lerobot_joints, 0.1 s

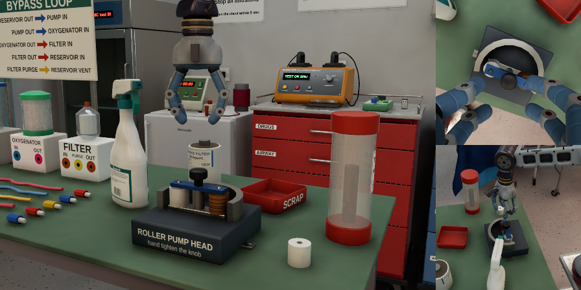R joints 28 5 101 0 74 38, 675 -212 240, 0 0 -100, 40 -92 0, 45, tips 18 -33 147, 18 28 147, -18 28 147, -18 -28 147. Torso joints 416. Base. Camera -42 -624 352, 87 45 -20, 46 -89 0
{"j1.pos": 28.1, "j2.pos": 4.9, "j3.pos": 100.8, "j4.pos": 0.0, "j5.pos": 74.3, "j6.pos": 38.1, "grip.pos": 36, "thumb_x.pos": 18.4, "thumb_y.pos": -33.1, "thumb_z.pos": 146.7, "index_x.pos": 18.4, "index_y.pos": 28.0, "index_z.pos": 146.5, "middle_x.pos": -18.4, "middle_y.pos": 27.8, "middle_z.pos": 146.5, "ring_x.pos": -18.4, "ring_y.pos": -27.8, "ring_z.pos": 146.5, "t1.pos": 415.8, "forward.pos": 0.0, "left.pos": 0.0, "turn_left.pos": 0.0}

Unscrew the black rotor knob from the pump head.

{"j1.pos": 28.3, "j2.pos": 4.8, "j3.pos": 100.9, "j4.pos": 0.1, "j5.pos": 74.1, "j6.pos": 38.2, "grip.pos": 36, "thumb_x.pos": 18.4, "thumb_y.pos": -30.8, "thumb_z.pos": 146.8, "index_x.pos": 18.4, "index_y.pos": 30.8, "index_z.pos": 146.9, "middle_x.pos": -18.4, "middle_y.pos": 31.1, "middle_z.pos": 146.9, "ring_x.pos": -18.4, "ring_y.pos": -30.9, "ring_z.pos": 147.1, "t1.pos": 415.8, "forward.pos": 0.0, "left.pos": 0.0, "turn_left.pos": 0.0}
